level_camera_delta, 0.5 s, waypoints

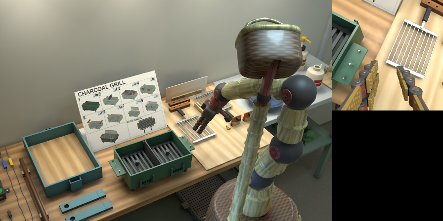R 217 1216 1430, -23 92 31, 54 -14 83, 36. Base. Camera 2216, 3 62 78, 100 -5 0

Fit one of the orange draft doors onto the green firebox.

R667521615503532492503 B500500500
